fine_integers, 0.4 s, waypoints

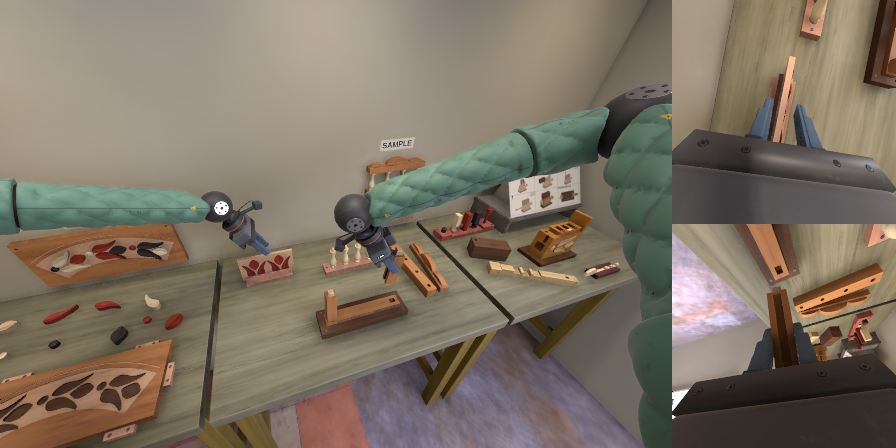R 596 -221 207, 1 -55 -84, 100 1 0, 27. L 788 146 138, 9 -49 -87, -99 -17 0, 30. Camera 152 -11 682, 80 -10 -59, -13 -99 0
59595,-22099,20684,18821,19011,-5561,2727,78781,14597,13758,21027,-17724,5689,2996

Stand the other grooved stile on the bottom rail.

60004,-23887,14066,16386,19444,-5953,0,78775,14626,13746,21026,-17717,5697,2996
